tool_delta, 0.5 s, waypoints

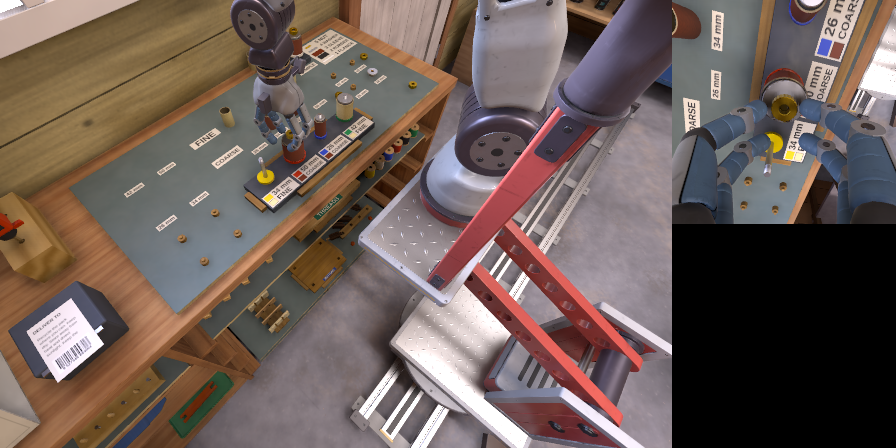R -106 506 508, 0 100 0, 89 0 -46, 29, tips 18 -22 147, 18 22 147, -18 22 146, -18 -22 146. Base. Camera 1444, 1 87 49, 100 -1 0

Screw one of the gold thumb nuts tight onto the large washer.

R501496500500500526477t500508499i500492498m500492499r500507499 B500500500
